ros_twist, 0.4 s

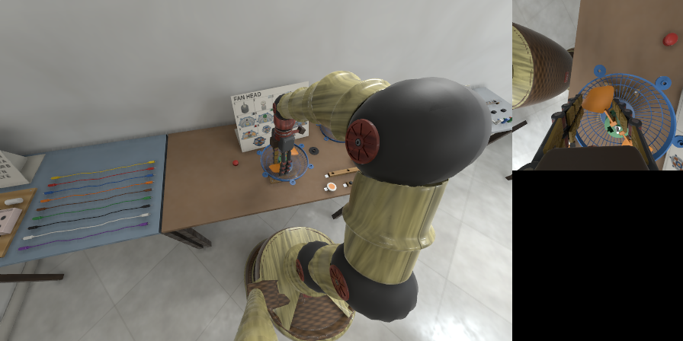R 433 16 149, -20 0 -98, 94 28 -19, 61. Base. Camera 43 182 791, 51 -8 -86, -15 -99 0

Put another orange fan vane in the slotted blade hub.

twist: {linear: {x: -0.002, y: 0.001, z: -0.016}, angular: {x: 0.00, y: 0.00, z: 0.00}}
gripper: {position: 0.052}
cmd_vel: {linear: {x: 0.000, y: 0.000}, angular: {z: 0.000}}
